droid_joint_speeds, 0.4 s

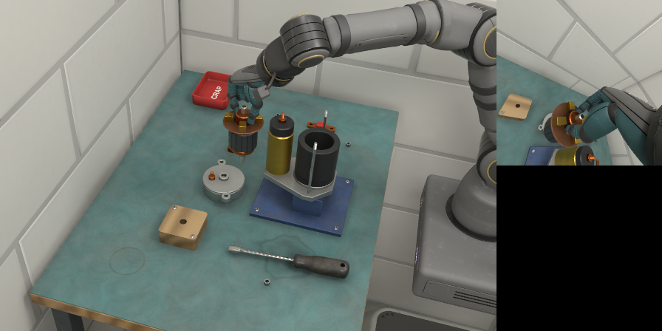R joints 6 20 42 76 -48 75 70, 535 138 263, 0 0 -100, 86 -51 0, 11, tips 13 23 104, 13 56 105, 5 38 53. Torso joints 465. Base. Camera 320 977 901, 18 -73 -66, -96 -27 4

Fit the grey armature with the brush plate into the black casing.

[0.29, -0.60, -0.08, 0.29, 0.44, 0.10, -0.17, 1.00, 0.000, 0.000, 0.000, 0.000, 0.000, 0.000, 0.000, 0.000, 0.000, 0.000, 0.000, 0.000, 0.000]
